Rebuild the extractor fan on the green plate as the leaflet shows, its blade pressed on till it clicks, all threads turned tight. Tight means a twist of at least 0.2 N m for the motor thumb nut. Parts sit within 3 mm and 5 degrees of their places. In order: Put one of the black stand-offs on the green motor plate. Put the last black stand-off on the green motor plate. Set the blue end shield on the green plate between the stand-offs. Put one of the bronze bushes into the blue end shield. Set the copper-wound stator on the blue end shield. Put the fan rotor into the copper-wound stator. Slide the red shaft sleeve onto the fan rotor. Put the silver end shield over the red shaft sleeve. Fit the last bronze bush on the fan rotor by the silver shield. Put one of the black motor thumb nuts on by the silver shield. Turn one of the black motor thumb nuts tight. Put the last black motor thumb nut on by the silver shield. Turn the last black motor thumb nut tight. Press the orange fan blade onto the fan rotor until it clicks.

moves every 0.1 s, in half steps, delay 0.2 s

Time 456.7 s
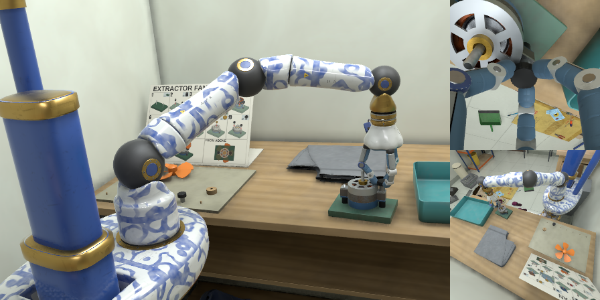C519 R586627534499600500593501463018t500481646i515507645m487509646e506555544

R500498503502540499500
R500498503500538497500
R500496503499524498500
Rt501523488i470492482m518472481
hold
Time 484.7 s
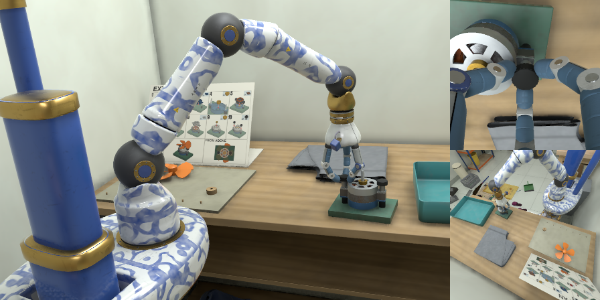C519 R564627545501600500449501586020t500482646i517509645m485508645e494527521

R498498501500602500500t500507497i491496496m508496496
R498498501499602498500t500502499i497499499m503499499
R498498501499594498500t500499500i501500500m500501500
R498498501500558500500t500499500i501501500m499501500
Rt500499500i501501500
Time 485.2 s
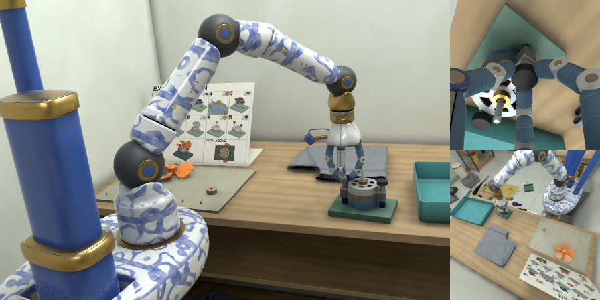C519 R564627545500600499543501590022t500480646i516509646m484508646e493528528

R500500500500502500500
hold
R500498500500498500500t500501499
R500490500500484500500
R500482500500466500500m501499499
R499486498500442500500
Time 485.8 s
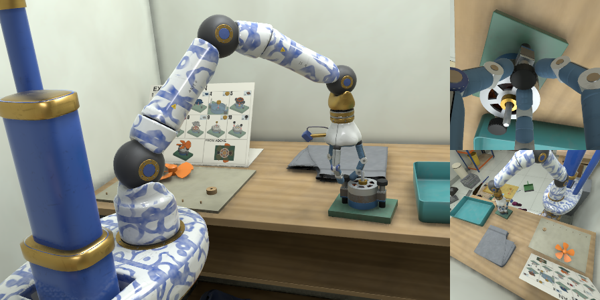C519 R564626546500600499557501582025t500479646i518510646m482509646e492528529

R500496500501420502500m499500500
R500500500500412503500t500499501i501501501m498502501
R500500500498410501500t500498501
R500498500500410500500i502501501e503496487
R500500500500408500500i501501500
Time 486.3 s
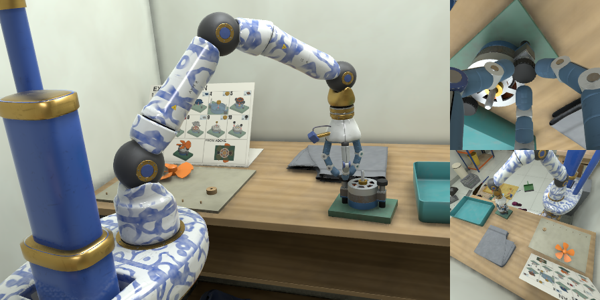C519 R564624546500600500501500600025t500479646i518510646m482509646e493526525

R500500500500410500500m499501500
R500500500498410501500
R500500500498410501500
R500500500500410503500
R500500500501410502500
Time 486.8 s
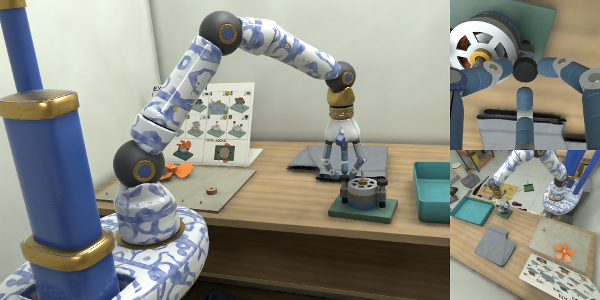C519 R564624546501600500424501565028t500478646i519511646m481511646e494526520

R500502500500414500500
R500510500500432500500
R500516500500456500500t500502500i498499500m502499500
R500512500500476500500t500504500i496498500m504498500
R502504499500488500500t500504500i498499500
